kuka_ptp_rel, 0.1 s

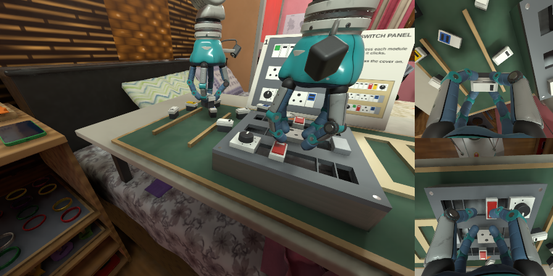R joints 96 37 -85 107 95 -78 62, 395 -62 94, 2 0 -100, 90 44 1, 34, tips 0 -25 123, 22 0 123, 0 22 123, -22 0 123. L joints 103 33 -101 69 -67 74 -38, 552 118 103, -1 1 -100, 2 -100 -1, 29, tips 0 22 122, 22 0 122, 0 -21 122, -21 0 122. Torso joints 387. Camera 164 22 203, 84 21 -50, 24 -97 0

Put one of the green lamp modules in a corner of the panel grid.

R: PTP_REL {A1 -0.16, A2 4.50, A3 -1.24, A4 1.61, A5 0.14, A6 1.06, A7 0.05}
R: GRIP(44.5)
L: PTP_REL {A1 1.15, A2 -0.89, A3 -0.83, A4 1.31, A5 0.47, A6 -0.98, A7 9.33}
L: GRIP(14.4)
